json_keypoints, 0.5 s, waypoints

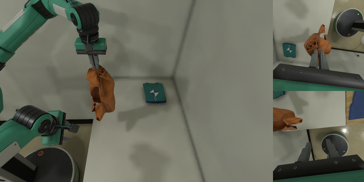R 535 -54 439, 7 34 -94, 9 -94 -33, 44. L 623 182 592, 0 2 -100, -100 -5 0, 5. Base. Camera 799 -352 1018, 1 68 -73, 100 3 4
{"right": {"points": [526.2, -94.9, 551.4, 531.8, -24.1, 449.5, 537.9, -84.4, 428.2]}, "left": {"points": [622.2, 179.8, 711.9, 610.0, 181.1, 591.9, 635.0, 182.2, 592.0]}, "base": [0.0, 0.0, 0.000]}

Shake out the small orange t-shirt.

{"right": {"points": [558.5, -79.8, 471.7, 572.3, 19.0, 397.6, 586.5, -31.7, 360.6]}, "left": {"points": [617.1, 169.5, 730.7, 605.1, 170.3, 610.7, 629.1, 172.6, 610.7]}}
